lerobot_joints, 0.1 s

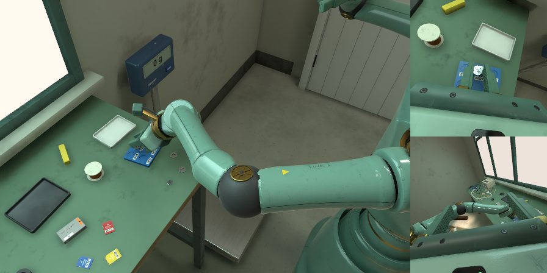R joints 88 28 -43 128 -130 61 21, 432 44 449, 34 94 -7, 93 -35 -12, 110. L joints 90 36 -95 74 -156 59 54, 739 279 48, 71 13 -69, 17 -99 -1, 19. Torso joints 246. Camera 250 719 773, 34 -57 -75, -85 -52 1
{"right_j1.pos": 87.7, "right_j2.pos": 27.9, "right_j3.pos": -42.6, "right_j4.pos": 128.3, "right_j5.pos": -130.1, "right_j6.pos": 60.6, "right_j7.pos": 20.8, "right_grip.pos": 100, "left_j1.pos": 90.1, "left_j2.pos": 36.5, "left_j3.pos": -95.3, "left_j4.pos": 73.9, "left_j5.pos": -156.1, "left_j6.pos": 59.4, "left_j7.pos": 53.7, "left_grip.pos": 17, "t1.pos": 246.2}

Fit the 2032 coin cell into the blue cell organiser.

{"right_j1.pos": 87.8, "right_j2.pos": 27.9, "right_j3.pos": -42.7, "right_j4.pos": 128.2, "right_j5.pos": -130.2, "right_j6.pos": 60.6, "right_j7.pos": 20.8, "right_grip.pos": 100, "left_j1.pos": 89.4, "left_j2.pos": 37.7, "left_j3.pos": -95.3, "left_j4.pos": 80.5, "left_j5.pos": -156.4, "left_j6.pos": 58.0, "left_j7.pos": 52.1, "left_grip.pos": 15, "t1.pos": 246.2}
